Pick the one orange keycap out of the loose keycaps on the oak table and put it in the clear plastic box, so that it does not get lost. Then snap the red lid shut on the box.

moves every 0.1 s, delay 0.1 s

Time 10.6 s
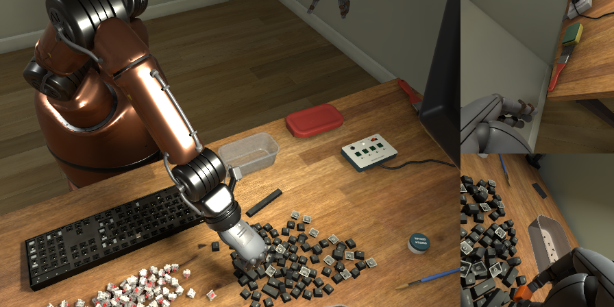C548 R510674339500600501577501436004t513527604i513549605m505538553r491536547e447575390 L573644522500600500403500524081t513510603i518411604m503411605r489410602e479570532

R500488546500484500500
R500494548500483500500
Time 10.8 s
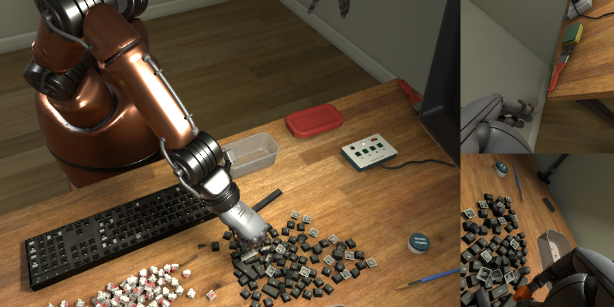C548 R510670348500600500584500445004t513527604i513549605m505538553r491536547e443571392 L573644522500600500403500524081t513510603i518411604m503411605r489410602e479570532

R500497548501482500500
R500499548501482500500
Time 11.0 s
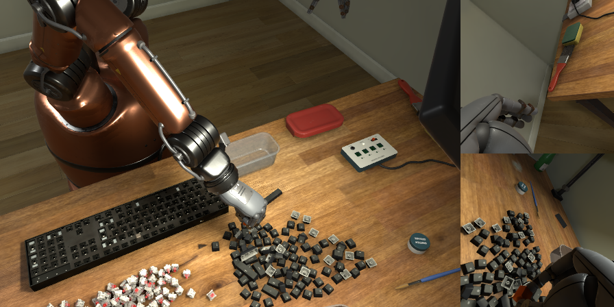C548 R510668359500600500590500456004t513527604i513549605m505538553r491536547e439568393 L573644522500600500403500524081t513510603i518411604m503411605r489410602e479570532

R501499547500482500500
R501499547500482500500
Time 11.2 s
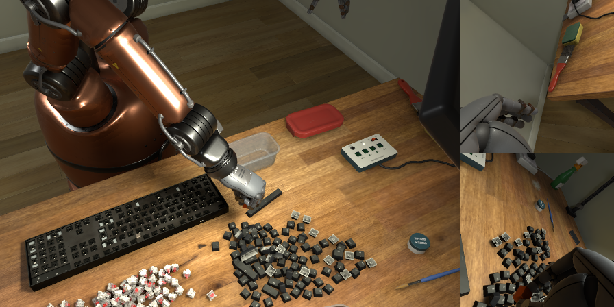C548 R510668369500600500595500469004t513527604i513549605m505538553r491536547e437567393 L573644522500600500403500524081t513510603i518411604m503411605r489410602e479570532

R500499547501483500500
R500499548501483500500
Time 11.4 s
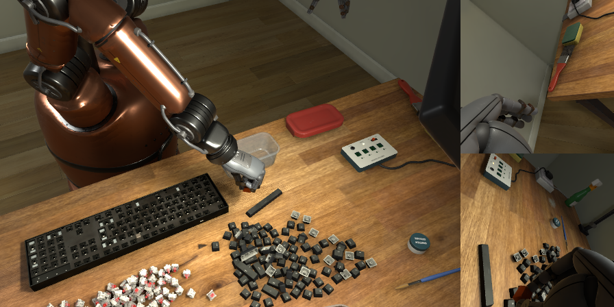C548 R511668380500600500599500483004t513527604i513549605m505538553r491536547e435566394 L573644522500600500403500524081t513510603i518411604m503411605r489410602e479570532

R500498549500482500500
R501498550500483500500
